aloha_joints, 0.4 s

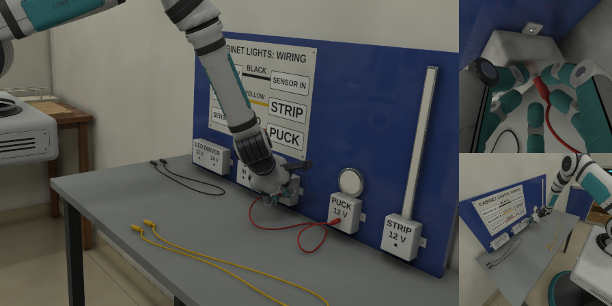R joints 25 56 98 -74 -36 -113, 716 -145 875, 70 30 -65, -72 29 -63, 30, tips 0 -23 147, 22 -7 147, 14 18 147, -13 19 146, -22 -7 146. Torso joints 752. Base. Camera -113 -912 1301, 62 73 -29, 77 -64 5
[0.433, 0.974, 1.709, -1.285, -0.635, -1.964, 0.19, 0.000, -0.023, 0.147, 0.022, -0.007, 0.147, 0.014, 0.018, 0.147, -0.013, 0.019, 0.146, -0.022, -0.007, 0.146, 0.752, 0.000, 0.000, 0.000]

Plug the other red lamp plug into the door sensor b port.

[0.415, 1.007, 1.687, -1.252, -0.630, -1.984, 0.21, 0.000, -0.025, 0.147, 0.024, -0.007, 0.147, 0.015, 0.019, 0.147, -0.014, 0.020, 0.146, -0.023, -0.008, 0.146, 0.752, 0.000, 0.000, 0.000]
